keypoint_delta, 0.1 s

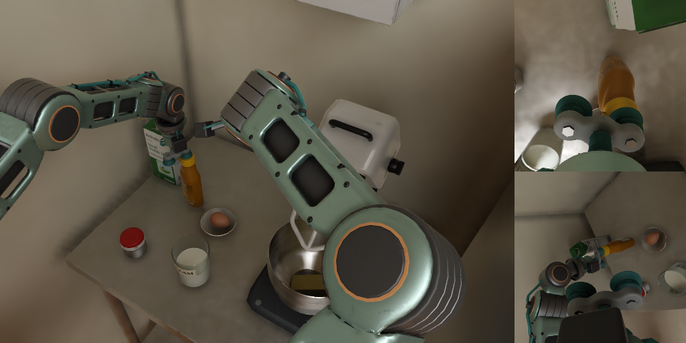R -9 510 619, -9 70 71, 54 63 -56, 40. L -197 781 793, 2 100 1, 86 -2 51, 0. Camera 967, 1 72 69, 100 -1 0

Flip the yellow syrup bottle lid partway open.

R491520500501486507496492510 L505480495494501499496500495
